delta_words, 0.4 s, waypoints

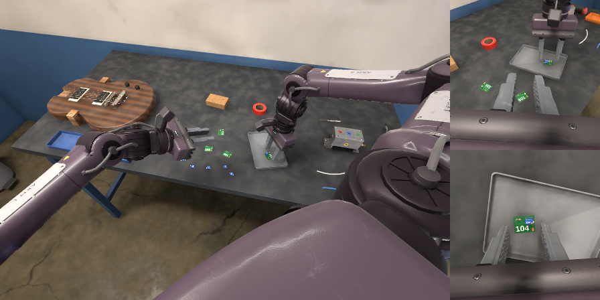R 167 610 463, -11 99 -4, -39 -1 92, 41. L -52 473 417, 78 41 48, 47 12 -87, 23. Camera 1491, 0 79 61, 100 0 0

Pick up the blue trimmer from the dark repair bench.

R left 58 up 45 near 14 tipnear 1 cw 4 tipleft 2 close 20 L left 33 up 14 near 20 tipaway 12 cw 4 tipright 2
